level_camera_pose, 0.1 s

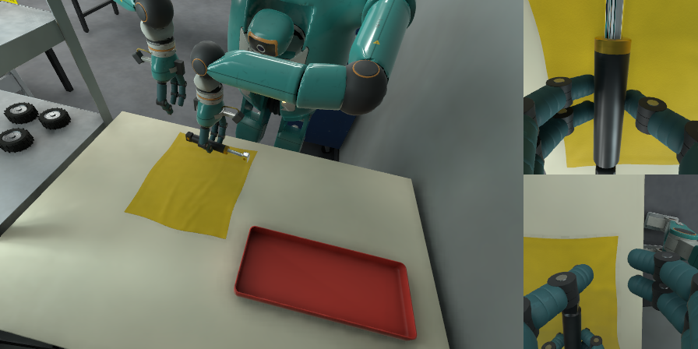R -198 441 589, 0 100 0, 23 0 97, 26, tips 0 -22 145, 12 21 146, -12 21 146. L -81 493 498, -1 100 -1, -35 -1 -94, 18, tips 0 17 145, 12 -18 146, -12 -18 146. Base. Camera 552, 9 77 63, 99 -11 0
R451610397500600500523500597026t500500500i500500500m500500500 L480623375499600499465499406018t500500500i500500500m500500500 B500500500

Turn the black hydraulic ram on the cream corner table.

R451610397500600500523500597027 L475623378500600499476499403002t500481492i500517493m500516494
